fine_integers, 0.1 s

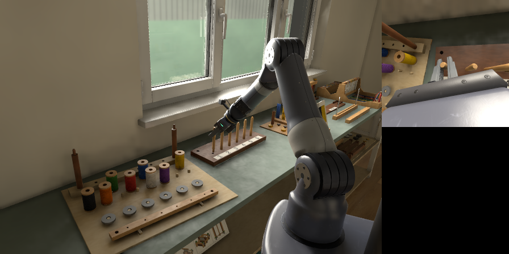R 505 -419 125, 64 -9 -76, -13 -99 0, 12. Base. Camera 120 703 649, 37 -85 -38, -91 -41 1
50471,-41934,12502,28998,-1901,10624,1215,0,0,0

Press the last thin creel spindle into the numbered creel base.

50580,-41800,12531,28996,-1901,10620,16,-20,-16,0
